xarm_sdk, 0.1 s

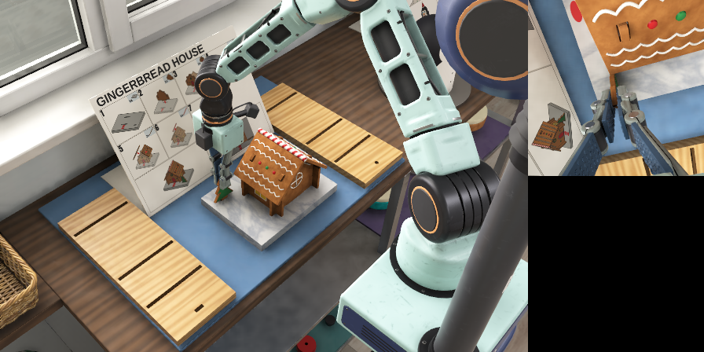R 542 16 97, 0 -1 -100, -100 1 0, 6. Base. Camera -178 627 1052, 49 -51 -71, -72 -70 0
arm.set_servo_cartesian([542.3, 16.5, 96.7, -179.8, -0.5, -90.5])
arm.set_gripper_position(36)
base.move(0.0, 0.0, 0.0)

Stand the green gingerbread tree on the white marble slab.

arm.set_servo_cartesian([542.3, 16.5, 89.7, -179.8, -0.6, -90.5])
arm.set_gripper_position(0)
base.move(0.0, -0.1, 0.0)
